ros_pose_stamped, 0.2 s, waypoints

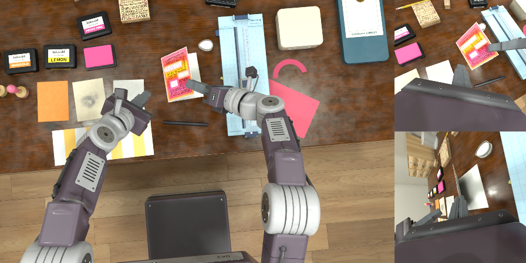R 632 -73 73, 45 68 -58, 7 -67 -74, 0. L 604 60 92, 49 -29 -82, -57 -82 -5, 0. Camera 451 -67 943, 5 -1 -100, -9 -100 1
right_pose: {position: {x: 0.6318, y: -0.0732, z: 0.0725}, orientation: {x: -0.886, y: 0.063, z: -0.223, w: 0.402}}
right_gripper: {position: 0.0000}
left_pose: {position: {x: 0.6038, y: 0.0596, z: 0.0915}, orientation: {x: 0.908, y: -0.296, z: 0.289, w: 0.064}}
left_gripper: {position: 0.0000}

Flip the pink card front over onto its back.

right_pose: {position: {x: 0.6297, y: -0.0624, z: 0.0834}, orientation: {x: -0.910, y: 0.044, z: -0.234, w: 0.339}}
left_pose: {position: {x: 0.5833, y: 0.0971, z: 0.1082}, orientation: {x: 0.909, y: -0.296, z: 0.286, w: 0.066}}
left_gripper: {position: 0.0100}
